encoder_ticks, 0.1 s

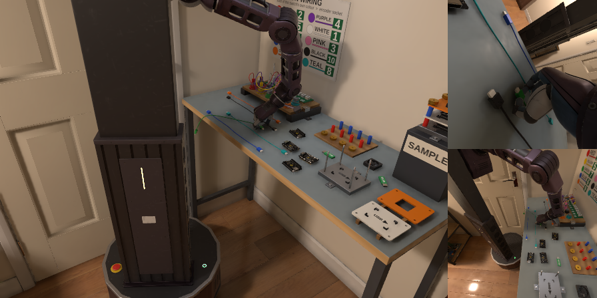R joints -19 74 -47 69 -35 56 -7, 133 -418 802, 29 17 -94, -50 86 0, 3, tips 16 28 90, 15 49 91, 6 38 52, -8 37 46, -19 35 42. Torso joints 807. Base. Camera -1053 -221 1446, 85 -4 -53, -4 -100 1
1834,2893,1511,2834,1650,2680,1974,3,16,28,90,15,49,91,6,38,52,-8,37,46,-19,35,42,807,0,0,2048

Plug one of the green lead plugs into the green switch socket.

1834,2894,1511,2834,1651,2680,1974,8,16,24,90,14,53,91,6,38,52,-9,37,46,-18,35,42,807,0,0,2048
